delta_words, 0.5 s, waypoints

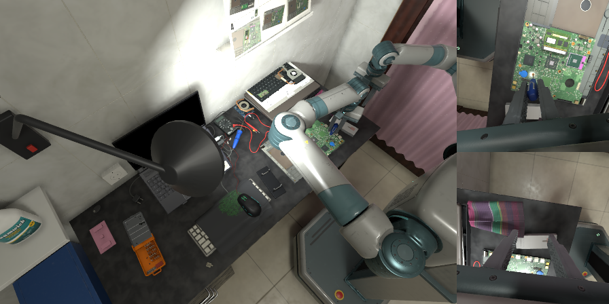R 546 983 786, 0 100 0, 64 0 -77, 61. L 416 1013 643, -1 100 0, -87 -1 49, 19. Base. Camera 1131, -5 88 47, 100 5 0

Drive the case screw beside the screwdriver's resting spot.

R right 0 L right 1 down 2 ccw 17 close 19 B500500500
